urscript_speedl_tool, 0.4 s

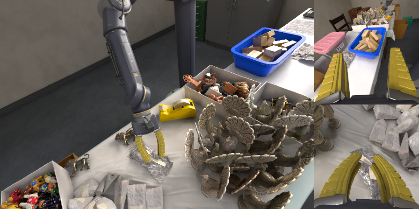R -96 557 271, 16 75 -64, -96 -5 -29, 29. L 708 364 1154, -43 31 -85, -88 9 47, 110. Camera 613, -11 71 69, 99 15 0

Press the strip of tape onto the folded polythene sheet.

speedl(in_tool([0.009, 0.004, 0.010, -0.30, -0.02, 0.18]), a=5) # right
rq_move(190) # right
speedl(in_tool([0.000, 0.000, 0.000, 0.00, 0.00, 0.00]), a=5) # left
rq_move(0) # left
